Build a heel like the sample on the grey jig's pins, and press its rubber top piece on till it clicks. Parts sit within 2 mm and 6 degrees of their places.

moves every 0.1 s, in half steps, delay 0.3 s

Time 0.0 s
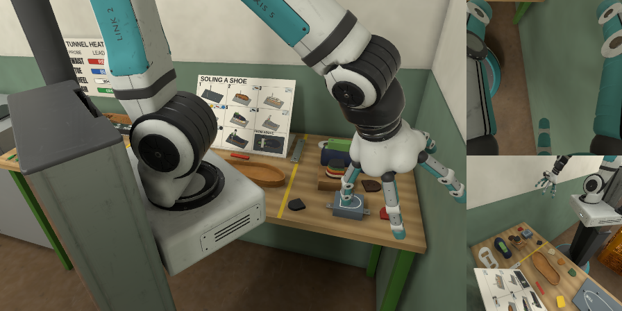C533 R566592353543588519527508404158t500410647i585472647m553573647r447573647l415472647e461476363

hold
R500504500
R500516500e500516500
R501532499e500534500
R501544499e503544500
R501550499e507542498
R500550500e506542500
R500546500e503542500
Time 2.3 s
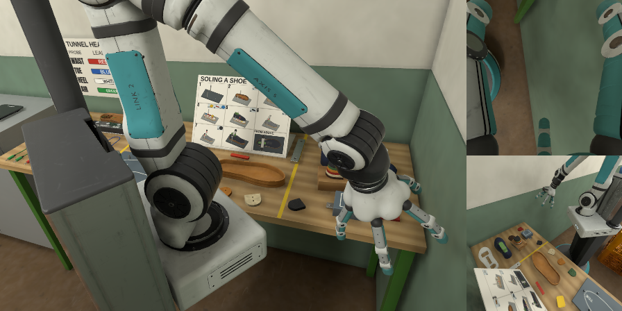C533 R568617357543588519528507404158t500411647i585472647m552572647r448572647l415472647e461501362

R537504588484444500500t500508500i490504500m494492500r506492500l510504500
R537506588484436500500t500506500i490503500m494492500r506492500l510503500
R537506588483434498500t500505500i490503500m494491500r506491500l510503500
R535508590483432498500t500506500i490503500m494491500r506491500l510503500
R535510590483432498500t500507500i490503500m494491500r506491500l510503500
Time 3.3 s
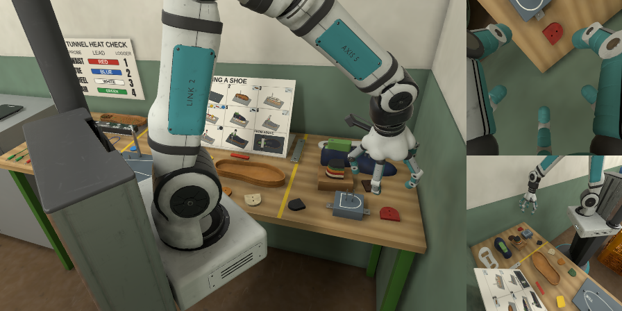C533 R586621404521595525596486474104t500435647i555482647m534547647r466547647l445482647e492503364

R532526584484422497500t500509500i495501500m497496500r503496500l505502500
R531528580484420497500t500510500
R529532576484420497500t500503499i493502498m496494498r504494498l507502498
R527536572484420497500t500511497i482506495m489485495r511485495l518506495
R525540565484420497500t500503500i501500500m501500500r499500500l499500500
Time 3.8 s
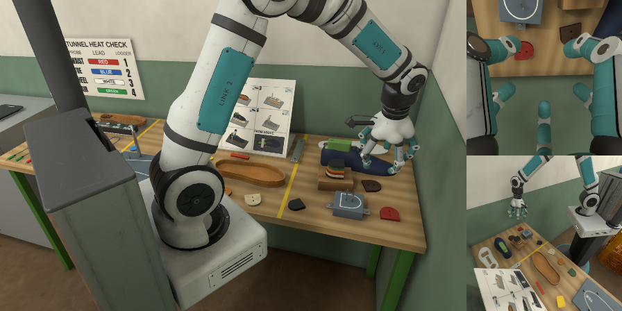C533 R595628427506598519588486545081t500448647i544486647m527538647r473538647l456486647e511511377

R522546560484420497500t500506499i497501499m498497499r502497499l503501499
R519552554486424495500t500498501i509497502m506508502r494508502l491497502
R517566547489442498500
R515576537493462499500
R509572524499482499500
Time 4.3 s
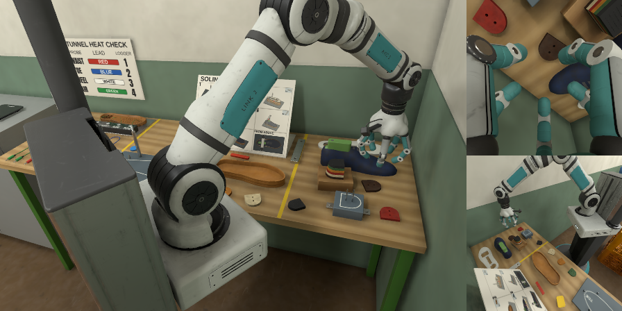C533 R602639445499600505532496595064t500457646i537488645m523531645r477531645l463488645e526526392

R504554511
R501528501501500499500
R500508497
hold
hold
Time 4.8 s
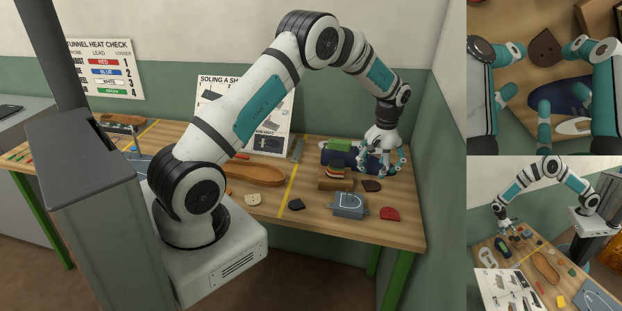C533 R605657453499600500508500600074t500455646i542486646m527536646r474536646l458487646e534541402

hold
hold
hold
R498496496
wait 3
R500510497
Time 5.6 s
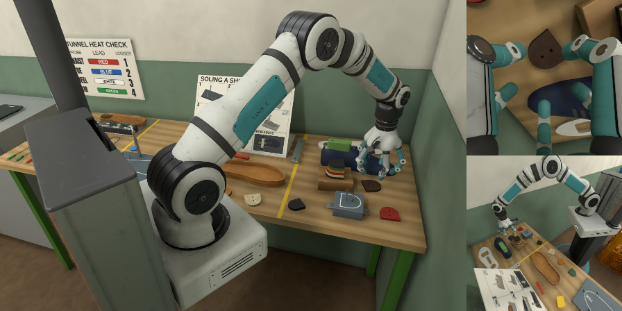C533 R605657453500600500508500600074t500455646i542486646m527536646r474536646l458486646e534541402

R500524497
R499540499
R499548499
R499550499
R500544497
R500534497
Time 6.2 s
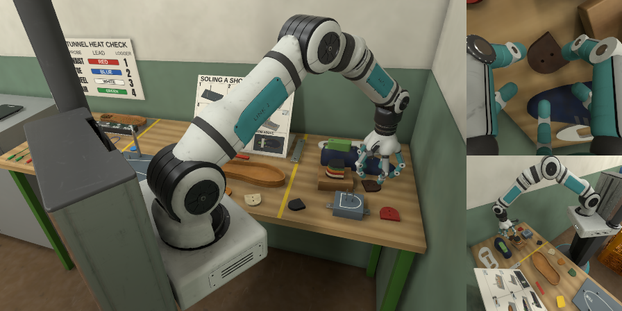C533 R605662453500600500508500600074t500455646i542486646m527536646r474536646l458486646e535544403

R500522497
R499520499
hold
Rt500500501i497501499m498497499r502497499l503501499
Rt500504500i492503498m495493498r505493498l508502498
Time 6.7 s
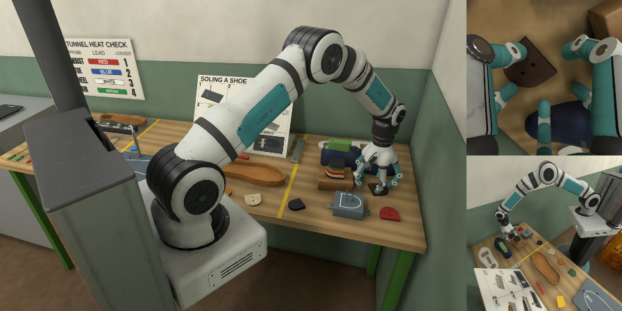C533 R605671453500600499509501600074t500456646i542486646m527536646r474536646l458486646e538549405

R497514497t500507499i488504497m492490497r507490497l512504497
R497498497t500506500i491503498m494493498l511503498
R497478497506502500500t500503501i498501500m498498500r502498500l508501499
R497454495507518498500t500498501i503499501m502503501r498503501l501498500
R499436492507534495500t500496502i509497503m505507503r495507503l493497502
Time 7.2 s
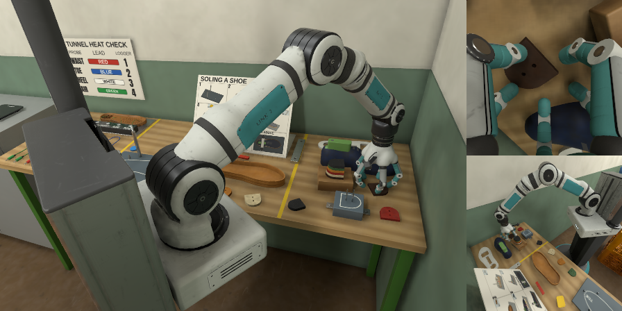C533 R605671453500600498509502600063t500457645i536488645m523531645r478531645l459489646e538550406

R506446484505548497500t500495501i510497502m506508502r494508502l491496502
R509468481503544500500
hold
R501496496500506500500l498500500
hold
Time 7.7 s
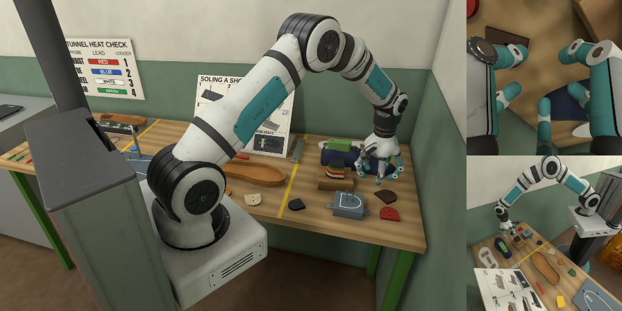C533 R605662452502600501525498597064t500458646i537488646m523532646r477532646l463488646e534541402

hold
R505494486503494497500
R510492471502484494500
R514492457501472496500
R517496451497464500500
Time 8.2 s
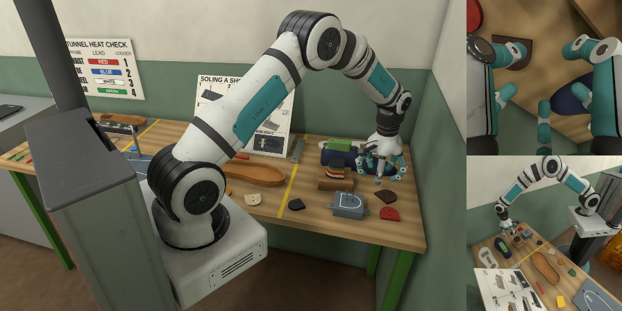C533 R606660450502600501540498591073t500455646i543486646m526536646r474536646l457486646e534541401

R517498456496470504500
R514498469495482509500
R506498481496492507500
hold
hold
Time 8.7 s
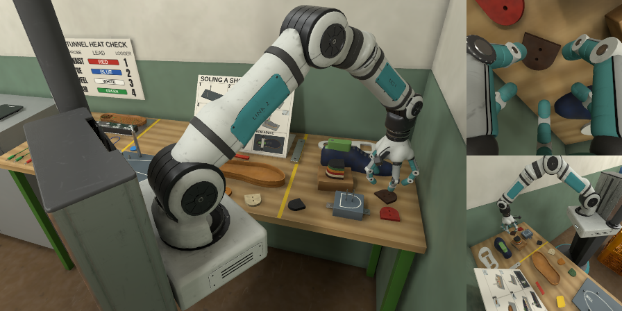C533 R610659440503600502518498598073t500455646i543486646m526536646r474536646l457486646e536538396

hold
R500516500
R500536500
R500552500
R501556499
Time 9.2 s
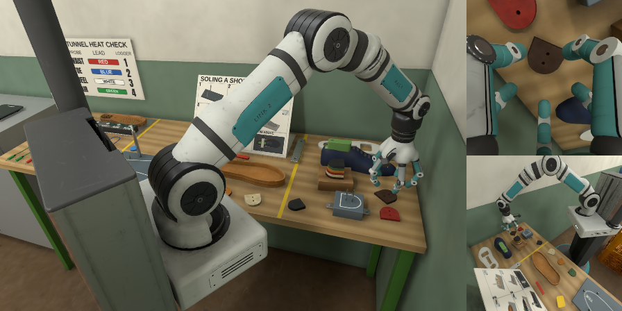C533 R611658438500600500514500599073t500455646i543486646m526536646r474536646l457486646e537540396

R500548497501498499500
R497534497
R499516499
hold
hold
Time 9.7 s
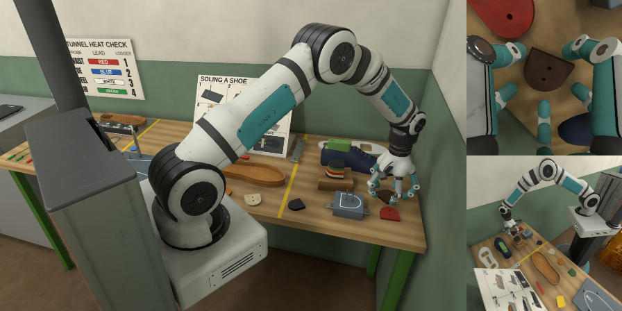C533 R611670438499600500514500599073t500455646i543486646m526536646r474536646l457486646e541547398

Rt500503500i498501500m498498500r502498500l502501500
Rt500506500i494502500m496495500r504495500l506502500
Rt500510500i491503500m494492500r506492500l509503500
Rt500511500i490503500m493491500r506491500l510503500
Rt500511500i490503500m493491500r506491500l510503500
Rt500505500i490503500m498497500r506492500l510503500
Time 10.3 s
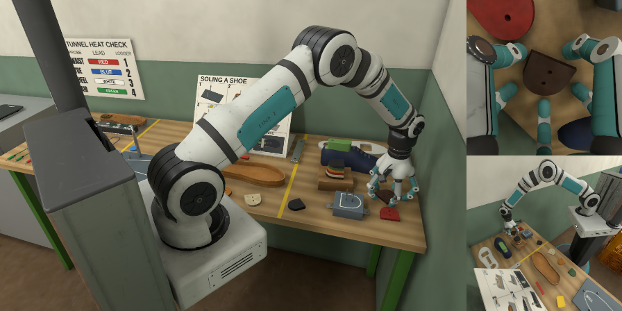C533 R611672438500600500514500599070t500457646i542486646m525535646r475535646l459486646e541548398

Rt500503499i499500500m498497499r501499499l501500500
Ri500500499l498500499
hold
Rl499500499
hold
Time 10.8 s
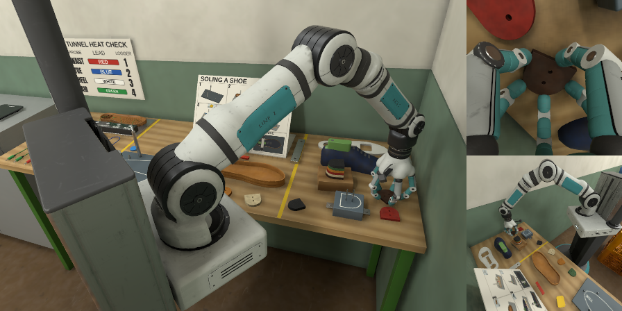C533 R612672438500600500514500599055t500463647i533489647m521529647r480527647l470490647e541548398

hold
R497488497t500504499i498501499m498496499r503498499l502501500
R497462497501502499500r503497499
R494422498505508491500m498495498
R485396492509516487500i498501499l502500499
R467388486515532484500
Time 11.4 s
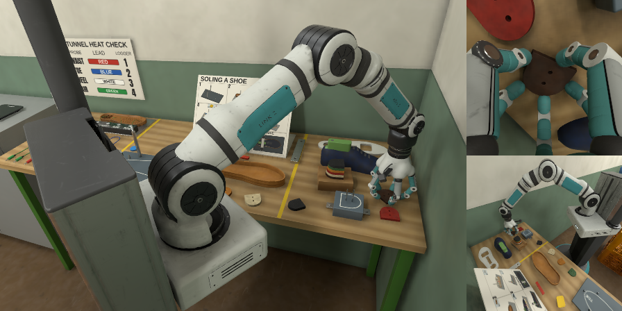C533 R611671438500600500514500599055t500463647i533489646m521529646r480528646l468490645e541547398

R448400478517548483500
R419428468512556492500
R398460461507558504500
R391492460498554517500
R396510461490548529500
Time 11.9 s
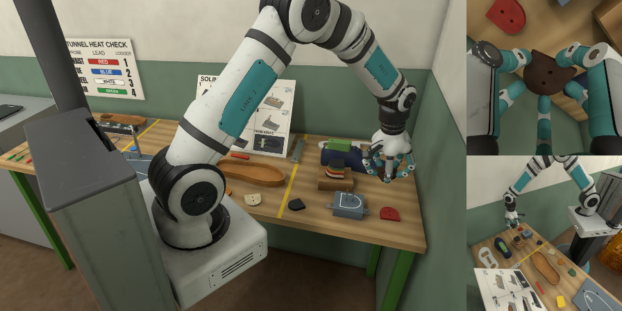C533 R603646435515599509540486590055t500463647i533489646m521529646r480527646l469490645e526525390

R426526472489532525500
R459534483492514515500
R481526491
hold
hold
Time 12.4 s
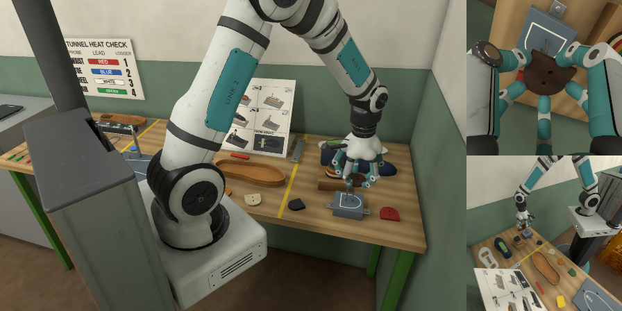C533 R578646426502600501574498567055t500463647i533489646m521529646r480527646l469490645e514515385

R500500497
hold
R503502497
R503506497
R500508497t500505498r502498499l500501500
R500508497
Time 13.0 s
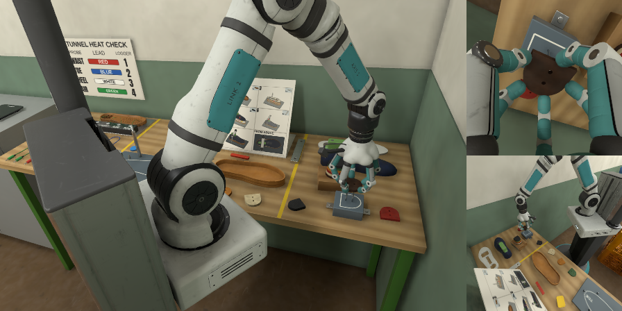C533 R577649426500600500574500567055t500463647i533489646m521529646r480527646l469490645e515516386

R500508497
R500510497
R499510499
R499510499
R499510499
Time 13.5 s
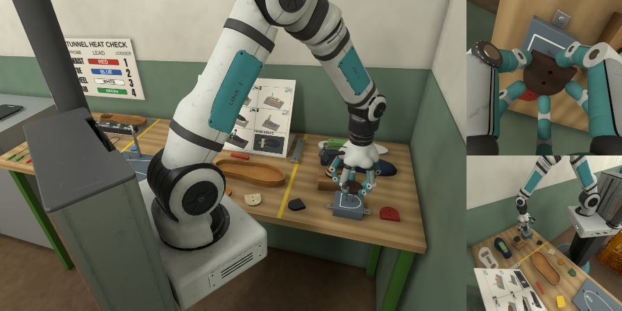C533 R577651426500600500574500567055t500464646i533489646m521529646r480528646l469490645e516517387

R500510497
R500508497
R500508497
R499510499
R499510499
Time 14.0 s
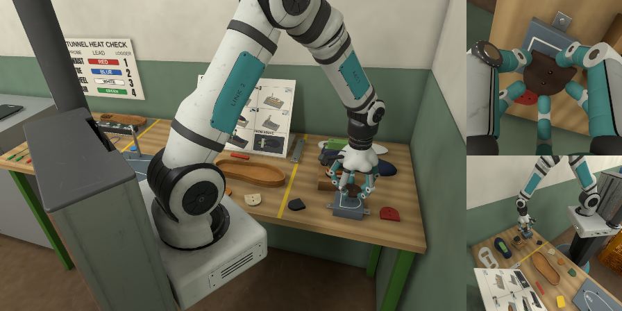C533 R577655426500600500574500567055t500464646i533489646m521529646r480528646l469490645e518518388

R500510497
R500510497
R500508497
R499508499
R499510499
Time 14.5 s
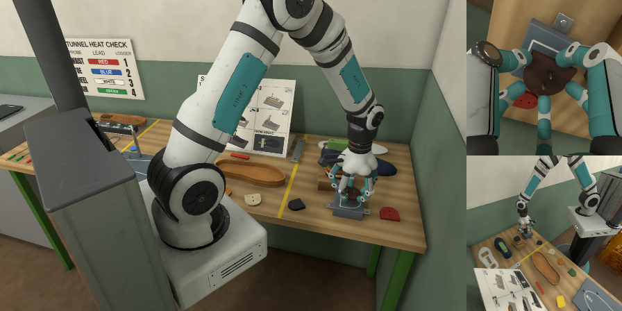C533 R577658426500600500574500567055t500464646i533489646m521529646r480528646l469490645e519519389

R499510499
R500508497
R500508497
R500510497
R501510499
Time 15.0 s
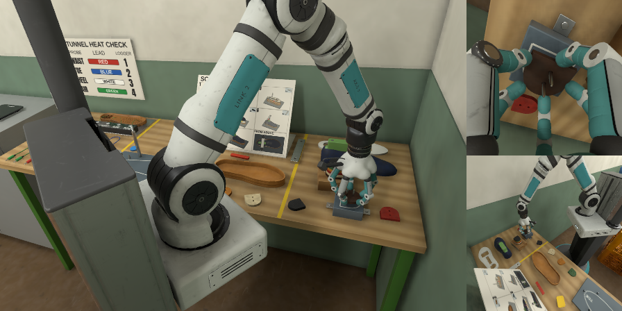C533 R577661426500600500574500567055t500464646i533489646m521529646r480528646l469490645e521521390

R500510500
R499508499i499501500l501499500
hold
R500498497
hold
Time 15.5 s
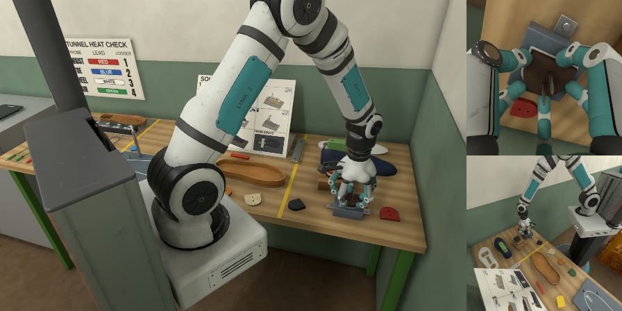C533 R577664426500600500574500567055t500464646i533489646m521529646r480528646l469490645e522522391

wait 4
Rt500503499m498496499r502498499l500501500
R497496497t500501500i499500500m499499500r501499500
Rt500499500i501500500m500501500r500501500l499500500
R500496497r499501500l499499500
R501494499t500499500i501500500m501501500r499501500
R501490499t500499500i502499500r499501500l498499500
R499472499t500496500i504499500m503503500r497504500l495498500
